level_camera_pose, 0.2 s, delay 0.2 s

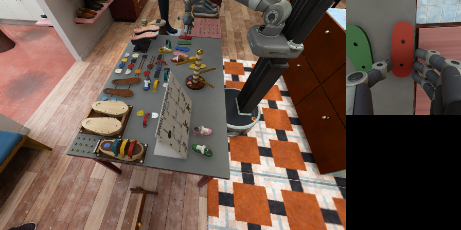R 137 807 1563, 1 100 0, 24 0 97, 44, tips 0 -34 176, 30 33 178, 0 33 178, -30 33 178. Base. Camera 858, -1 84 55, 100 1 0
R534702641501600500524500597044t500500500i500500500m500500500r500500500 B500500500

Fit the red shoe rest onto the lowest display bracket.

R534707640500600500524500597044
